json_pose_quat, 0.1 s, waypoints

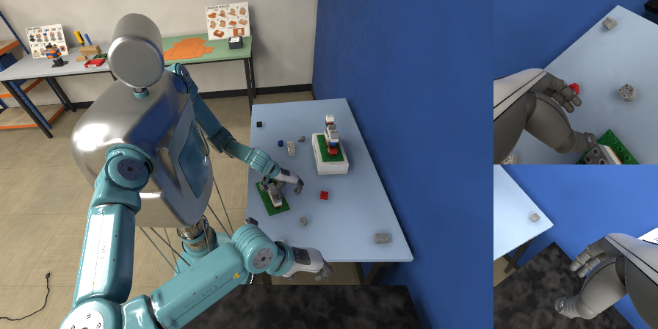R 454 -360 290, 0 0 -100, 99 15 0, 47, tips 15 16 124, 21 78 125, 4 78 125. L 441 31 108, 0 0 -100, -98 -21 0, 47, tips 15 -16 124, 21 -78 125, 4 -78 125. Base. Camera 402 -613 926, -12 70 -70, 99 6 -11
{"right": {"position": [0.454, -0.360, 0.290], "rotation": [0.002, 0.651, 0.759, 0.001], "gripper": 0.047, "thumb": [0.015, 0.016, 0.124], "index": [0.021, 0.078, 0.125], "middle": [0.004, 0.078, 0.125]}, "left": {"position": [0.441, 0.031, 0.108], "rotation": [0.001, 0.777, -0.630, -0.002], "gripper": 0.047, "thumb": [0.015, -0.016, 0.124], "index": [0.021, -0.078, 0.125], "middle": [0.004, -0.078, 0.125]}, "base": [0.000, 0.000, 0.000]}

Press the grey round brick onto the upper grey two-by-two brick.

{"right": {"position": [0.454, -0.359, 0.290], "rotation": [0.003, 0.649, 0.760, -0.001], "gripper": 0.048}, "left": {"position": [0.491, -0.036, 0.059], "rotation": [0.003, 0.759, -0.651, 0.001]}, "base": [0.000, 0.000, 0.001]}
